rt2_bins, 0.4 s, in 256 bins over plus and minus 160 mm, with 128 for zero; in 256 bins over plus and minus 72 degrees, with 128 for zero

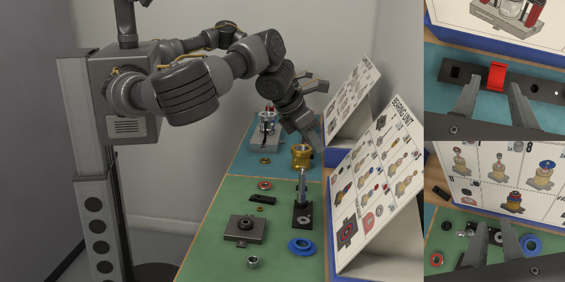R 550 -399 243, 54 8 -84, 14 -99 0, 19. L 727 280 110, 47 -15 -87, -30 -95 0, 39. Base. Camera 260 -1233 608, 3 93 -37, 100 -5 -4

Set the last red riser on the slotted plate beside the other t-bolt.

0 128 128 128 128 128 128 212 134 126 113 128 128 128 175 128 128 128
